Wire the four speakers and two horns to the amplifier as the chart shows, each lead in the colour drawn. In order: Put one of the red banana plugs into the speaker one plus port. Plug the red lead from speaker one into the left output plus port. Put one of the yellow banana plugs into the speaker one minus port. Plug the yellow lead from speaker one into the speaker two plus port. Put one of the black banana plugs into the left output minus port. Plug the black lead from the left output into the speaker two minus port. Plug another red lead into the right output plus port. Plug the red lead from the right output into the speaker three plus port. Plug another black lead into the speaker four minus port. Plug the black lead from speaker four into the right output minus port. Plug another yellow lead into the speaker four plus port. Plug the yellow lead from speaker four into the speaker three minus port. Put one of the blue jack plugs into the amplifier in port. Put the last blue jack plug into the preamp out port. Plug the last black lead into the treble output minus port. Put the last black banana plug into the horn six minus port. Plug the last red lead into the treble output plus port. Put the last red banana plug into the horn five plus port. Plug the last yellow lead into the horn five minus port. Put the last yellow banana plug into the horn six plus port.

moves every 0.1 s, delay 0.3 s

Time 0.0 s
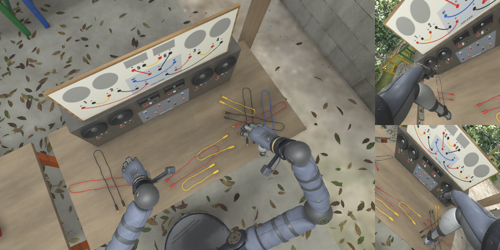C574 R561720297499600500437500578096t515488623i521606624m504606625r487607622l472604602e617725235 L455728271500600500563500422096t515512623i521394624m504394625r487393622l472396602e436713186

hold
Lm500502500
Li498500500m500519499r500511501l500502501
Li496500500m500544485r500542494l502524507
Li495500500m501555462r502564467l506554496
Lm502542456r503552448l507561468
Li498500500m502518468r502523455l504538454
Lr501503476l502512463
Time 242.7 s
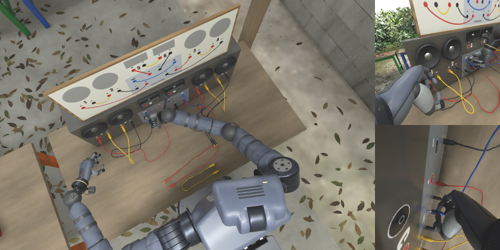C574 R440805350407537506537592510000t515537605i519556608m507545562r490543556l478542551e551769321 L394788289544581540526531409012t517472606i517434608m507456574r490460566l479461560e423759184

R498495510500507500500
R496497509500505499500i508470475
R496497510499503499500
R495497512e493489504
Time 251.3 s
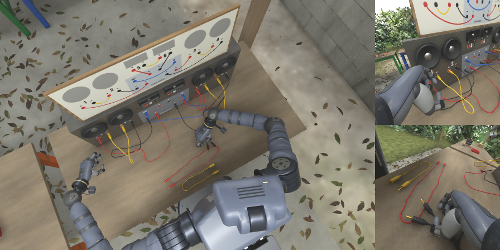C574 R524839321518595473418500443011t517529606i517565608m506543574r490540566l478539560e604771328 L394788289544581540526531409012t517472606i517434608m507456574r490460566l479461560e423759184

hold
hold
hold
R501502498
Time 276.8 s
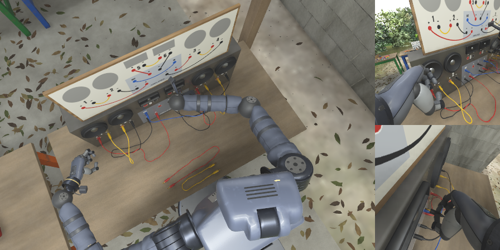C574 R493782373466590528589521541001t518535606i519555608m507545561r490544555l478542550e565732339 L394767289544581540526531409012t517472606i517434608m507456574r490460566l479461560e423739184

R500499501500498501500t501511495i503488492m500500501r500499501l501500501
R500499503501495501500
R500500504501495501500
R499500505
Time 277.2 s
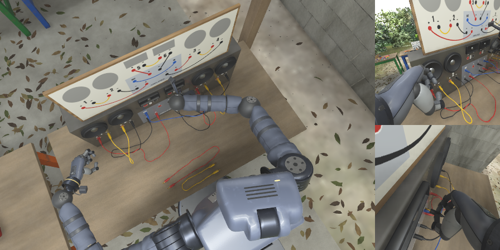C574 R493782373466590528589521541001t518534606i519555608m507545561r490544555l478542550e565732339 L394767289544581540526531409012t517472606i517434608m507456574r490460566l479461560e423739184

R497500505500499500500
R496499505
R497499505501500500500
R498498504502501501500
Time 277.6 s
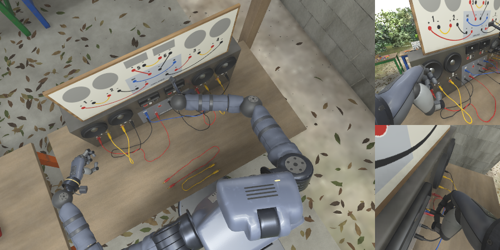C574 R492782375464589527586521546001t517534606i519555608m507545562r490543556l478542551e566732339 L394767289544581540526531409012t517472606i517434608m507456574r490460566l479461560e423739184

R498498503503501502500
R499498503t502513494i503487491
Rt502515492i503484489
Rt503518490i504482486
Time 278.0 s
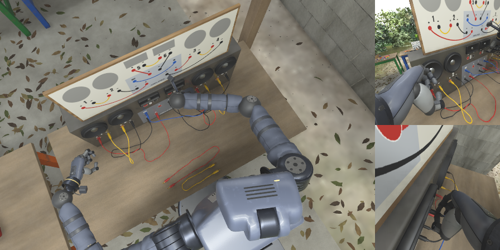C574 R491782376463588529586521546001t517534606i519555608m507545562r490543556l478542551e565732339 L394767289544581540526531409012t517472606i517434608m507456574r490460566l479461560e423739184

Rt503520488i505480484
Rt504523486i505478482
Rt504525484i506477480
Rt504523485i506478481
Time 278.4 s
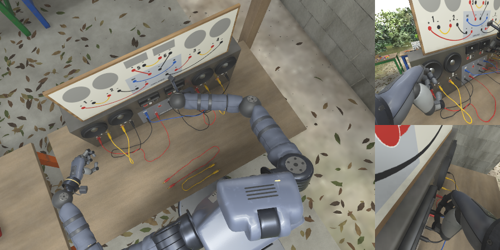C574 R491781377463588529586521546001t517535606i519555608m507545562r490543556l478542551e565732339 L394767289544581540526531409012t517472606i517434608m507456574r490460566l479461560e423739184

R499499502501502500500t503519489i505481485r499501499
R498498503501504500500t503515492i504484488m500500499l500500499
R496498505501505501500t503516491i504483487
R495498506502505501500t504519488i505480484m499500500
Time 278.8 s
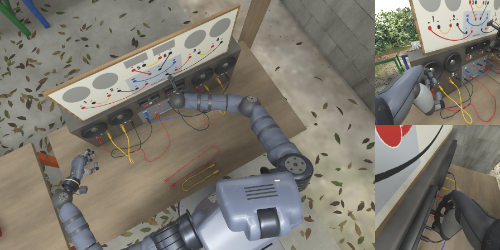C574 R490781377463588530586521546000t517535606i519555608m507545562r490543556l478542551e565732339 L394767289544581540526531409012t517472606i517434608m507456574r490460566l479461560e423739184

R495498509501505500500t504523486i506478481m500500501l500500501
R494498510500504500500t505525483i506476478r500500501
R494499510t506528480i507474475
R495499509t507529479i508472473l501500500
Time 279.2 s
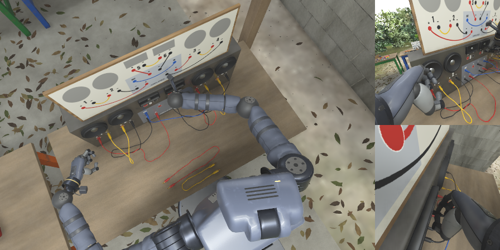C574 R490781378464587534589521540001t516535606i519556608m506545562r489544555l478542550e561731338 L394767289543581540526531409012t517472606i517434608m507456574r490460566l479461560e423739184

Rt508529477i508472474
Rt508528478
hold
hold
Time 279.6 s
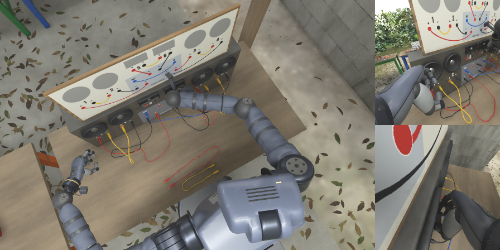C574 R489781379465587534590521538000t514537606i518557609m507545563r490544556l478542551e559731337 L394767288543581540526531409012t517472606i517434608m507456574r490460566l479461560e423739184

R499499506500499500500t505519487i505478485
R500499503500498500500t501505497i501494497
R501499501500497500500t500499500i500501500
R501500499t500497500i500503500
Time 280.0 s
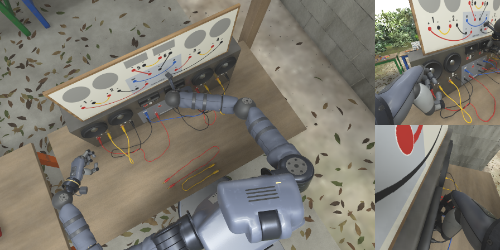C574 R489781379465587534590521538000t514538605i518558609m507545563r490544556l478542551e559731337 L394767288543581540526531409012t517472606i517434608m507456574r490460566l479461560e423739184

R502501498500498500500t500496500i499504500 L500500500
R502500497t500495500i499505500m500500501r500499501l500500501
R504495493t502492500i499506499m500499505r500498503l500498504
R506491488499499500500t503495501i500504499m500498507r501496505l500499503e509496505
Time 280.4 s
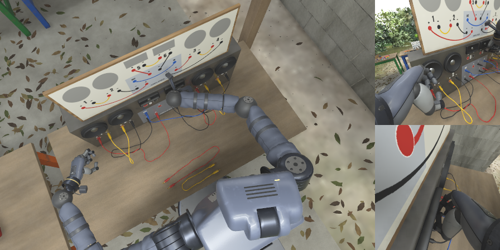C574 R489781379464587533589521542004t514534606i518561609m507545563r490544556l478542551e561731338 L394767289544581540526531409012t517472606i517434608m507456574r490460566l479461560e423739184

R508490475499493500500m500498508r500499505l501499504
R508492464499485500500m500500506r500500503
R506501458498477500500t501500500m500500504r500500502l501498504
R503510457496472500500r500500502
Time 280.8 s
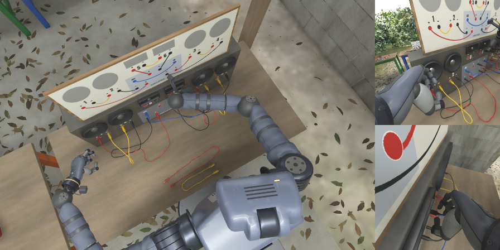C574 R491777373463587531587521545011t516528606i518566608m507543570r490540561l478541554e566731340 L394767289544581540526531409012t517472606i517434608m507456574r490460566l479461560e423739184

R499518457494471501500m500500502r500500502l501499503e523506501
R496524457493471501500r500500502l500500502e518506499
R493527456494473500500r500500502e511509497
R491528455495474499500
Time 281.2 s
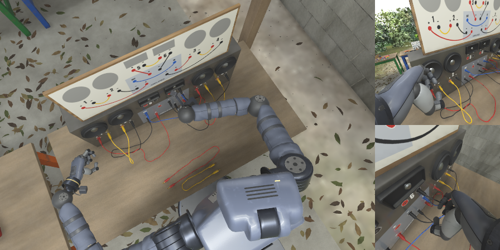C574 R492781354454588510563525573011t517528606i518566608m507543574r490541564l479539558e577734341 L394767289544581540526531409012t517472606i517434608m507456574r490460566l479461560e423739184

R490528454497476499500
R489529452499477499500
R488528451501478499500e488513490
R487527450503479500500e484512489
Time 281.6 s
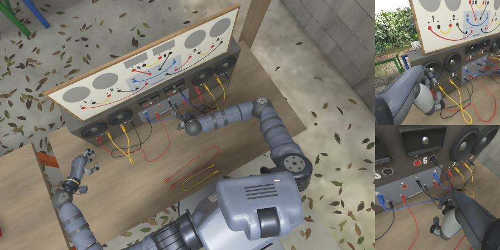C574 R488793333456589486531530590012t517528606i518566608m507543575r490541565l478539560e579739338 L394767289544581540526531409012t517472606i517434608m507456574r490460566l479461560e423739184

R486527450504480501500e482513487
R487527449505480501500e481515485
R487525450506479502500e480515484
R486525450506479503500e480515482
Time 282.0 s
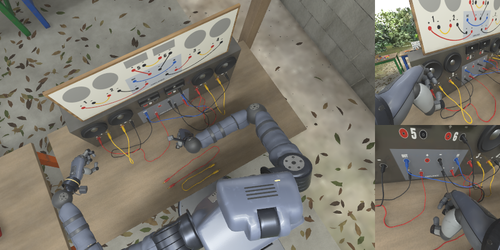C574 R482807309463590476498525597012t517528606i518566608m507543575r490541565l478539560e572745333 L394767289544581540526531409012t517472606i517434608m507456574r490460566l479461560e423739184

R486526451506478504500e480513481
R486527452506477504500e481511482
R488527459505476504500e484509485
R490526466504476504500e488506489
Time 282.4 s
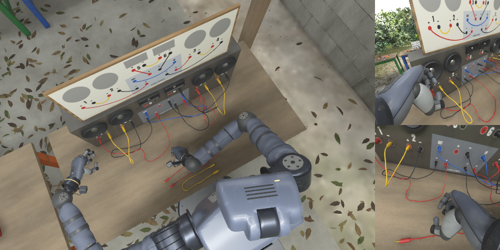C574 R477817289467591473470517594012t517528606i518566608m507543575r490541565l478539560e563751326 L394767289544581540526531409012t517472606i517434608m507456574r490460566l479461560e423739184

R494522479502483502500
R497516489501492501500
R499509496500497500500
hold
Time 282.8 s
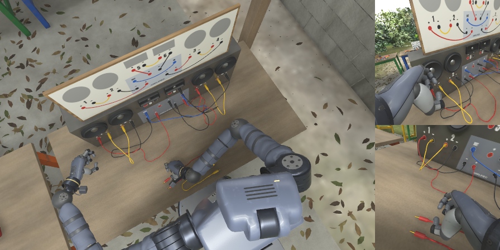C574 R473829274473591469440509579012t517528606i518566608m507543575r490541565l478539560e558754320 L394767289544581540526531409012t517472606i517434608m507456574r490460566l479461560e423739184

hold
hold
hold
R496507497499500500500
R493514493
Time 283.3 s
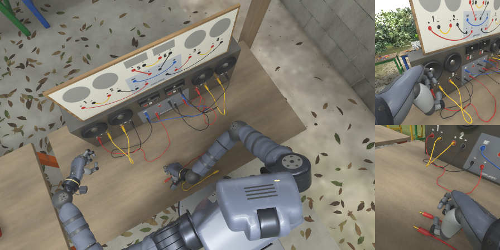C574 R473830273473591468438509578012t517528606i518566608m507543575r490541565l478539560e557755319 L394767289544581540526531409012t517472606i517434608m507456574r490460566l479461560e423739184

R492516491499500499500
R493515492499500499500
R496512495e501509488
R499509499e505509491
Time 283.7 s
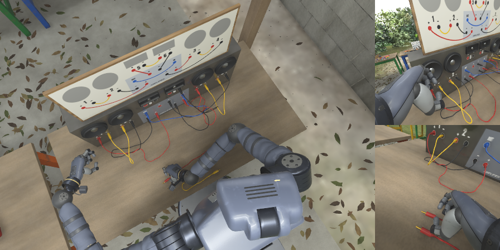C574 R470835270474591467438511578012t517528606i518566608m507543575r490541565l478539560e555757315 L394767289544581540526531409012t517472606i517434608m507456574r490460566l479461560e423739184

R501506501e504505495
R501503501e502502498
hold
hold
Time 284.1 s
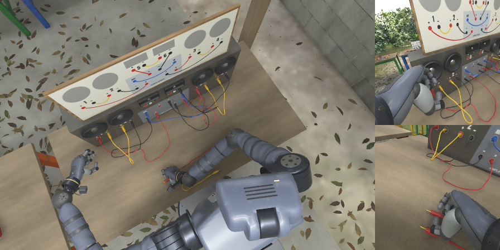C574 R469839270474591467438511578012t517528606i518566608m507543575r490541565l478539560e556760311 L394767289544581540526531409012t517472606i517434608m507456574r490460566l479461560e423739184

hold
R500500500t500503500i500497500
R500499500t500505500i500495500
Ri501495500
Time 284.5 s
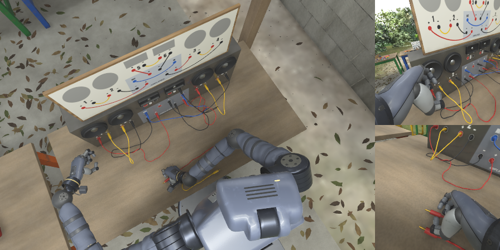C574 R469839270474591467438511578012t518528606i518566608m507543575r490541565l478539560e556760311 L394767289544581540526531409012t517472606i517434608m507456574r490460566l479461560e423739184

R500499500i501495500
Ri501495500
Rt500501500i500495500
Rt500502500i500495500
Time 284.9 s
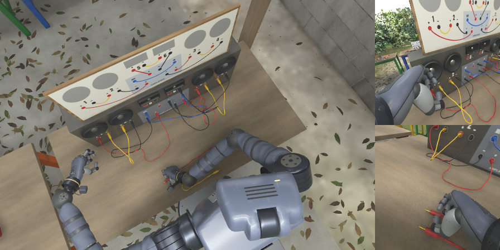C574 R469839270474591467438511578004t518533606i518560608m507543575r490541565l478539560e556760311 L394767289544581540526531409012t517472606i517434608m507456574r490460566l479461560e423739184

Rt500503500i500495500
Rt500503498i501495497m500500499
Rt502514492i503487490m500500497r500500498l501500498
Rt503523485i505479483r500500497
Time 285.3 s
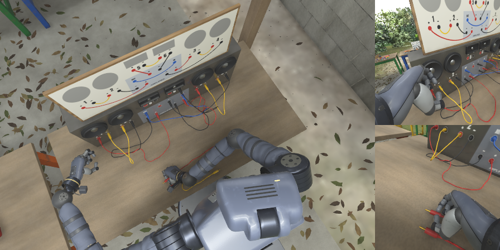C574 R469839270474591467438511578001t518534607i518556609m507543575r490541565l478539560e556760311 L394767289544581540526531409012t517472606i517434608m507456574r490460566l479461560e423739184

Rt503526482i505478481m500500497l501500497
Rt503527480i505476481m500500497r500500497
R500496500t503528480m500500497r500500497l501500497
R501490501499501499500t503528479m500500497
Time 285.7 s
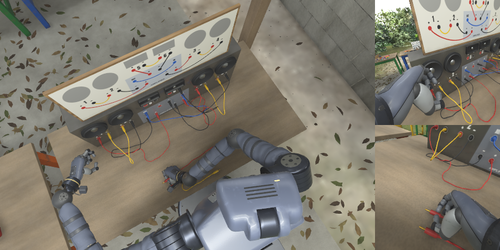C574 R469839270474591467438511578001t518533608i519555608m507543571r490541563l479539557e556760311 L394767289544581540526531409012t517472606i517434608m507456574r490460566l479461560e423739184

R502482505497507498500m500500497r500500497l500500498
R502475509494516497500m500500497l500500498
R503470515492524497500e505499505
R505468519492529499500i505477481m500500497r500501498l500501498e507501504
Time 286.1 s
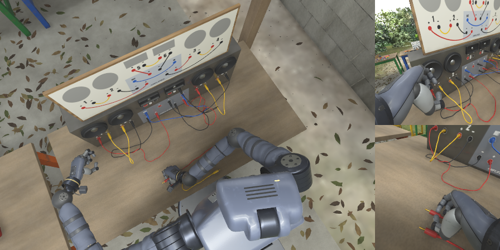C574 R470833271473590466445515582001t518534608i519555608m507544567r490540559l479539554e557760313 L394767289544581540526531409012t517472606i517434608m507456574r490460566l479461560e423739184

R506467526494532501500e510503502
R506468530495532503500e511504501
R505471534494532503500m500501499r499501499l500501499e510502502
R505474538492531503500e509502502
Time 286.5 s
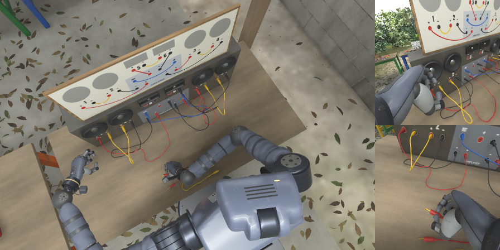C574 R471821279462587469478524595000t518534608i519555608m507544564r490541557l479540552e561760315 L394767289544581540526531409012t517472606i517434608m507456574r490460566l479461560e423739184

R504478541489530503500e510501504
R503483544486528503500t503527478i505477482m500501499r500501499l500501499e511500505
R501487545483526505500e513500505
R500491545480525506500e515500505
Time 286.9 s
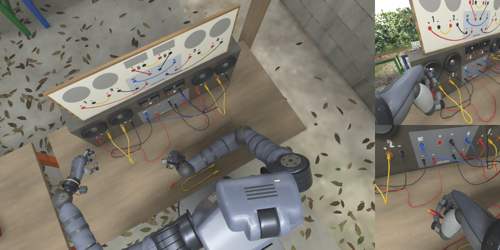C574 R472808298445581481526538589001t518534608i519555608m507545563r490542557l478541551e565761316 L394767289544581540526531409012t517472606i517434608m507456574r490460566l479461560e423739184

R498495544479523509500e516501504
R497497544479522512500e517502502
R496499544480521514500e517503500
R495500544481521516500e514504498
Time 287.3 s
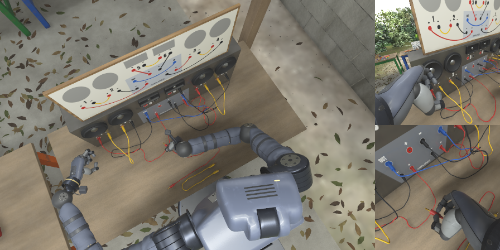C574 R471804315432571481546562563001t518534608i519555609m507545562r490543556l478542551e571761318 L394767289544581540526531409012t517472606i517434608m507456574r490460566l479461560e423739184

R493501546484522517500e510505496
R491501546488522517500e504506494
R488501545492518514500e495502497
R486503542496511508500e486495503
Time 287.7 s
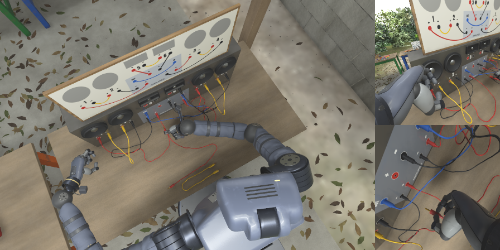C574 R468803337411545492542588523001t518534608i519555609m507545562r490543556l478542551e577762317 L394767289544581540526531409012t517472606i517434608m507456574r490460566l479461560e423739184

R487502534499505503500
R491502522t503529479i506474479
R495501511
hold
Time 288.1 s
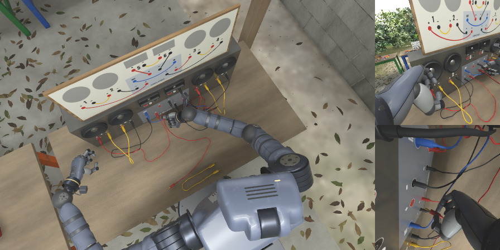C574 R462804354406535503535593512001t518534608i519555609m507545562r490543556l478542551e572761318 L394767289544581540526531409012t517472606i517434608m507456574r490460566l479461560e423739184

hold
R500500499
Rt504529477i507473477
hold
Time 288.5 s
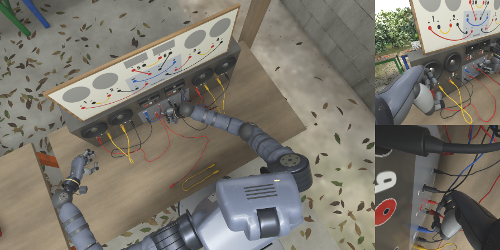C574 R462804356406535503535593513001t518535609i519556609m507545562r490543556l478542551e570760319 L394767289544581540526531409012t517472606i517434608m507456574r490460566l479461560e423739184

hold
hold
R502499502502499501500
R503498504503498502500
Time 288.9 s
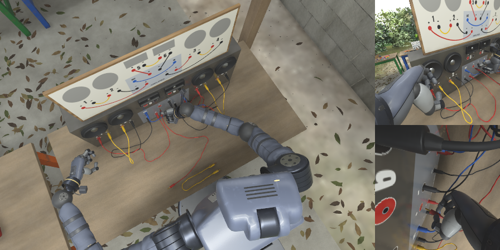C574 R461804356407535503535593513001t518535609i518556609m507545562r490543556l478542551e570760318 L394767289544581540526531409012t517472606i517434608m507456574r490460566l479461560e423739184

R503498504504498502500
R501498505
R499499505
R497499506
R497500505500501501500
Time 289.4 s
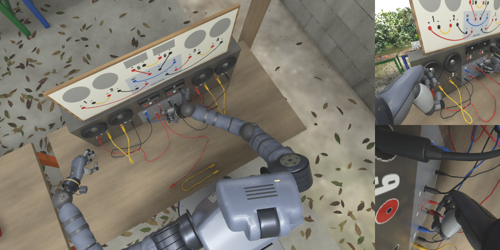C574 R462804357406533502533593518001t518535609i518556609m507545562r490543556l478542551e572760319 L394767289544581540526531409012t517472606i517434608m507456574r490460566l479461560e423739184

R498499506501502501500
R498499505502503501500
R498499505
R499500503500501500500
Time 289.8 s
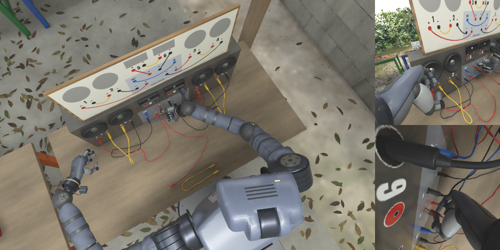C574 R462803360405532505533593517001t518535609i518556609m507545562r490543556l478542551e571760319 L394767289544581540526531409012t517472606i517434608m507456574r490460566l479461560e423739184

R499499503
hold
hold
hold
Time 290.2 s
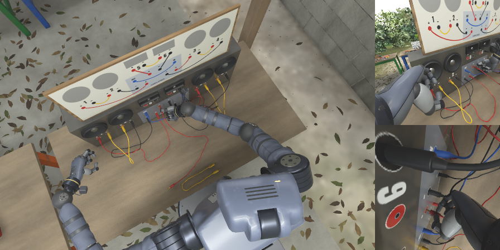C574 R462803360405532507532593517001t518535609i518556609m507545562r490543556l478542551e570760318 L394767289544581540526531409012t517472606i517434608m507456574r490460566l479461560e423739184

R499499504500502499500t505531474i508471474
R498499506500504499500t505533472i508470472
R497498508499506499500t505533471i508469471
R496498509498506499500
R495499510497504498500i509468470
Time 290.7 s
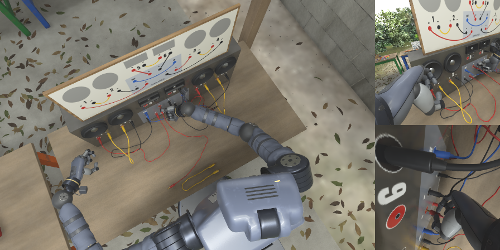C574 R461803361406532510533593516001t518535609i518556609m507545562r490543556l478542551e570760318 L394767289543581540526531409012t517472606i517434608m507456574r490460566l479461560e423739184

R494498512497502498500t506529474i509466468
R493499513
R493499515499500499500
Rt509527477
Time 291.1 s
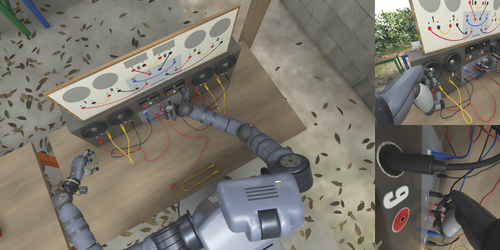C574 R461803363407535515536593510000t515540606i518560611m507545562r490543556l478542551e566759318 L394767289543581540526531409012t517472606i517434608m507456574r490460566l479461560e423739184

R494500513
hold
hold
hold
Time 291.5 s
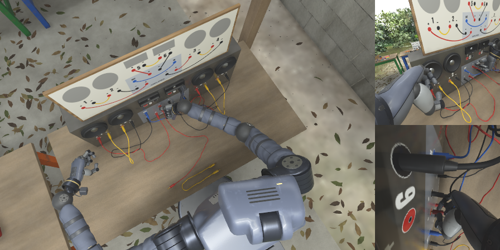C574 R460802364408536515538592508000t513541604i518561611m507545562r490543556l478542551e565758319 L394767288543581540526531409012t517472606i517434608m507456574r490460566l479461560e423739184

R495500512
R495500512
R495500513
R495500514500499500500
